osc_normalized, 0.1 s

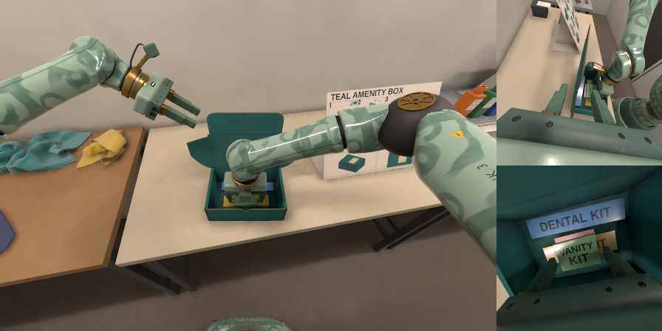R 469 8 826, 13 1 -99, 0 -100 -1, 86. L 567 141 1059, 1 -79 -61, -100 -1 -1, 44. Base. Head 0 49. Camera 159 0 1335, 66 0 -75, 0 -100 0

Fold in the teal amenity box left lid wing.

[0.013, -0.004, 0.108, 0.001, -0.006, 0.007, -0.57, 0.000, 0.000, 0.000, 0.000, 0.000, 0.000, 0.20, 0.000, 0.000, 0.000, 0.000, 0.000]
